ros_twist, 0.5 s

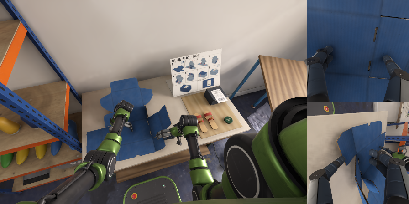R 386 -160 58, 13 77 -62, 9 62 78, 57, tips 0 -40 146, 12 34 147, -12 34 147. L 517 83 17, -15 -1 -99, 3 100 -2, 122, tips 0 71 145, 12 -67 147, -12 -68 145. Base. Head -16 56. Camera 96 -22 928, 54 -15 -83, -28 -96 0

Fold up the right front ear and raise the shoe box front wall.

right_twist: {linear: {x: 0.002, y: 0.066, z: 0.065}, angular: {x: 0.10, y: -0.02, z: 0.00}}
right_gripper: {position: 0.048}
right_thumb: {thumb_x: 0.000, thumb_y: 0.006, thumb_z: -0.001}
right_index: {index_x: 0.000, index_y: 0.000, index_z: 0.000}
right_middle: {middle_x: 0.000, middle_y: 0.000, middle_z: 0.000}
left_twist: {linear: {x: 0.000, y: 0.000, z: 0.000}, angular: {x: 0.00, y: 0.00, z: 0.00}}
left_gripper: {position: 0.119}
left_thumb: {thumb_x: 0.000, thumb_y: 0.000, thumb_z: 0.000}
left_index: {index_x: 0.000, index_y: 0.000, index_z: 0.000}
left_middle: {middle_x: 0.000, middle_y: 0.000, middle_z: 0.000}
cmd_vel: {linear: {x: 0.000, y: 0.000}, angular: {z: 0.000}}
head: {pan: 0.00, tilt: 0.00}
